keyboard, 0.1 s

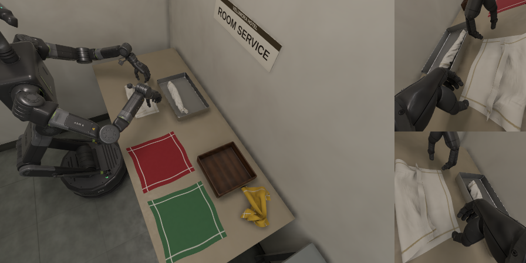R -221 1005 897, -6 100 -5, 37 7 92, 37, tips 15 21 124, 21 73 125, 4 73 125, -12 74 121, -28 75 110. L -317 1003 1112, -6 100 -3, -96 -5 28, 38, tips 15 -21 125, 21 -74 126, 4 -74 126, -13 -74 122, -28 -76 109. Base. Camera 1875, 7 82 56, 100 -8 0

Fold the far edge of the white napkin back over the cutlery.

R> d2 f4 q4 L> d3 f3 e4 l1
